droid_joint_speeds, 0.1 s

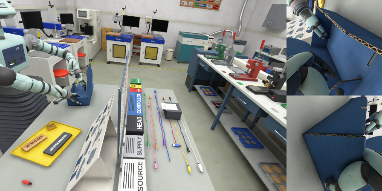R joints 84 52 -108 99 3 -14 43, 539 -97 871, 65 1 -76, -2 100 -1, 4, tips 11 29 104, 16 45 103, 4 47 104. L joints 46 51 -53 111 57 -56 -2, 509 118 899, 51 13 -85, -25 97 -1, 16, tips 14 -17 91, 15 -52 91, 6 -38 56. Torso joints 275. Base. Camera 921 -1039 1538, 7 86 -51, 99 -2 11

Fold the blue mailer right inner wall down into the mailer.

[0.00, 0.00, 0.00, 0.00, 0.00, 0.00, 0.00, 1.00, 0.000, 0.000, 0.000, 0.000, 0.000, 0.000, 0.000, 0.000, 0.000, 0.16, 0.45, 0.15, 0.44, 0.96, -0.35, 0.54, 0.56, -0.004, 0.041, 0.050, -0.008, -0.075, 0.032, 0.000, 0.010, 0.029, 0.000, 0.000, 0.000, 0.00]
